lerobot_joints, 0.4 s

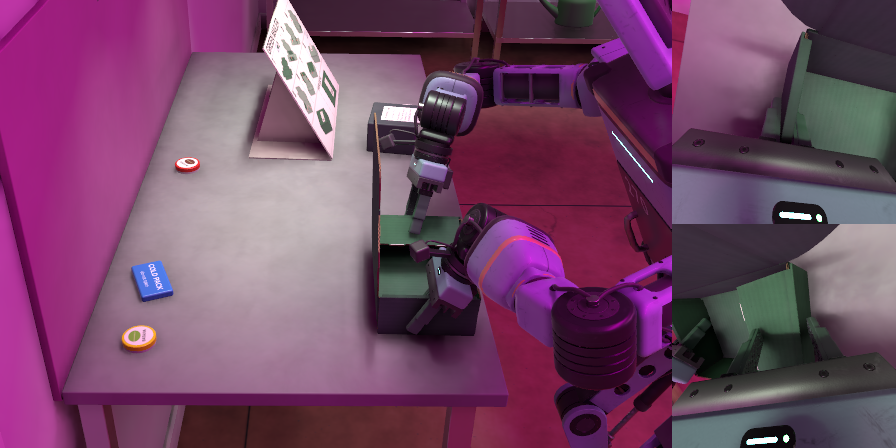R joints 95 47 -67 120 72 -80 73, 485 -137 76, 26 31 -91, -1 -94 -33, 59. L joints 111 31 -97 116 50 -80 86, 514 88 26, 50 -4 -87, -8 -100 -1, 9. Torso joints 403. Base. Camera 742 1122 888, -8 -84 -54, -100 8 2
{"right_j1.pos": 95.1, "right_j2.pos": 46.5, "right_j3.pos": -67.4, "right_j4.pos": 120.4, "right_j5.pos": 72.2, "right_j6.pos": -80.0, "right_j7.pos": 72.7, "right_grip.pos": 54, "left_j1.pos": 110.8, "left_j2.pos": 30.8, "left_j3.pos": -97.5, "left_j4.pos": 116.4, "left_j5.pos": 50.4, "left_j6.pos": -80.0, "left_j7.pos": 86.2, "left_grip.pos": 8, "t1.pos": 403.2, "forward.pos": 0.0, "left.pos": 0.0, "turn_left.pos": 0.0}

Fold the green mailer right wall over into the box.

{"right_j1.pos": 100.0, "right_j2.pos": 37.1, "right_j3.pos": -77.0, "right_j4.pos": 122.1, "right_j5.pos": 56.2, "right_j6.pos": -97.6, "right_j7.pos": 84.8, "right_grip.pos": 46, "left_j1.pos": 110.6, "left_j2.pos": 31.0, "left_j3.pos": -97.8, "left_j4.pos": 117.0, "left_j5.pos": 48.9, "left_j6.pos": -80.0, "left_j7.pos": 86.7, "left_grip.pos": 7, "t1.pos": 403.1, "forward.pos": 0.0, "left.pos": 0.0, "turn_left.pos": 0.0}
